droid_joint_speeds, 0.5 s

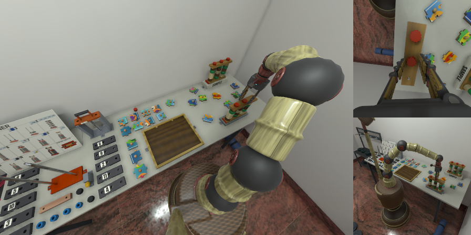R joints 38 14 23 79 1 63 22, 521 -381 218, 2 0 -100, 87 49 1, 42. Torso joints 84. Base. Head -9 56. Camera 47 176 824, 55 -9 -83, -16 -99 0

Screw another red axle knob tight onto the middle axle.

[0.00, 0.00, 0.00, 0.00, 0.00, 0.01, -2.04, 0.68, 0.000, 0.000, 0.000, 0.000, 0.00, 0.00]
